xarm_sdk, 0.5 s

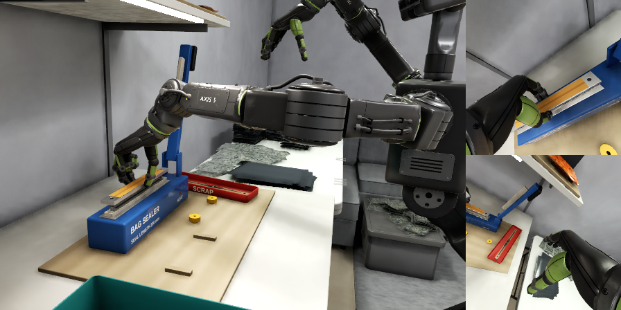R 423 69 405, 0 0 -100, 100 0 0, 96, tips 15 -12 123, 21 106 124, 4 106 125, -13 107 122, -28 104 102. L 595 462 116, 2 -3 -100, -97 -25 -1, 25, tips 15 -25 124, 23 -64 126, 6 -65 125, -10 -42 56, -22 -42 51. Base. Camera 39 1050 385, 46 -85 -25, -87 -48 4
right.set_servo_cartesian([422.8, 68.8, 405.2, 180.0, 0.1, 90.0])
right.set_gripper_position(850)
right.move_thumb(14.9, -12.1, 123.1)
right.move_index(21.1, 105.7, 124.2)
right.move_middle(3.9, 106.3, 125.3)
right.move_ring(-12.5, 106.7, 121.6)
right.move_little(-28.1, 104.4, 102.2)
left.set_servo_cartesian([594.6, 462.5, 116.1, -179.3, -2.0, -75.4])
left.set_gripper_position(218)
left.move_thumb(14.9, -25.0, 124.2)
left.move_index(23.5, -64.4, 125.8)
left.move_middle(5.9, -64.8, 125.0)
left.move_ring(-10.3, -41.9, 56.2)
left.move_little(-21.9, -41.6, 50.9)
base.move(0.0, 0.0, 0.0)

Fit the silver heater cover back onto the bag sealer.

right.set_servo_cartesian([422.8, 68.7, 405.2, 180.0, 0.1, 90.0])
right.move_thumb(14.9, -12.0, 123.1)
left.set_servo_cartesian([592.7, 463.1, 113.1, -179.3, -2.0, -75.4])
left.set_gripper_position(85)
left.move_thumb(17.1, -46.2, 117.6)
left.move_index(22.1, -52.3, 121.4)
left.move_middle(5.5, -54.9, 121.0)
left.move_ring(-10.5, -42.1, 56.1)
left.move_little(-21.4, -41.6, 50.8)
